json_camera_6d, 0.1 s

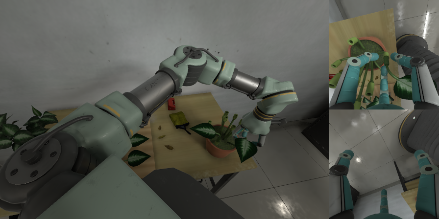R 476 475 233, 0 69 72, -65 -55 52, 142, tips 0 -82 147, 71 41 147, -71 41 147. L 329 123 578, -1 69 72, 49 63 -60, 33, tips 0 25 146, 20 -12 147, -21 -12 147. Base. Head 40 46. Camera 698, 0 -69 -72
{"right": {"position": [0.476, 0.475, 0.233], "rotation": [-0.760, 0.472, -0.447, -0.650, -0.550, 0.525], "gripper": 0.142, "thumb": [0.000, -0.082, 0.147], "index": [0.071, 0.041, 0.147], "middle": [-0.071, 0.041, 0.147]}, "left": {"position": [0.329, 0.123, 0.578], "rotation": [0.874, -0.347, 0.340, 0.485, 0.634, -0.602], "gripper": 0.033, "thumb": [0.000, 0.025, 0.146], "index": [0.020, -0.012, 0.147], "middle": [-0.021, -0.012, 0.147]}, "base": [0.000, 0.000, 0.000], "head": [0.698, 0.806]}

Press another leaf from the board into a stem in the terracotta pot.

{"right": {"position": [0.476, 0.475, 0.233], "rotation": [-0.760, 0.472, -0.446, -0.650, -0.550, 0.525], "gripper": 0.142, "thumb": [0.000, -0.082, 0.147], "index": [0.071, 0.041, 0.147], "middle": [-0.071, 0.041, 0.147]}, "left": {"position": [0.329, 0.117, 0.572], "rotation": [0.875, -0.346, 0.339, 0.485, 0.634, -0.603], "gripper": 0.032, "thumb": [0.000, 0.025, 0.146], "index": [0.020, -0.012, 0.146], "middle": [-0.021, -0.012, 0.147]}, "base": [0.000, 0.000, 0.000], "head": [0.698, 0.806]}
